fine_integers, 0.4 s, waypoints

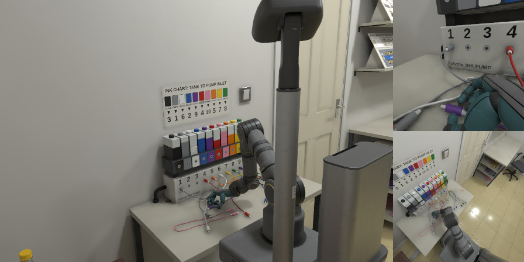R 467 -22 7, -6 75 -66, 100 7 0, 11, tips 15 22 91, 14 56 92, 6 36 62. Base. Camera -467 707 696, 79 -56 -26, -59 -81 -5
46739,-2166,689,-16447,-17695,-7439,1143,1472,2220,9078,1424,5641,9194,561,3604,6225,0,0,0

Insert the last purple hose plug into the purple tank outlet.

46767,-2060,62,-16419,-17693,-7525,1131,1464,2238,9077,1407,5686,9193,465,3698,6278,11,-2,0
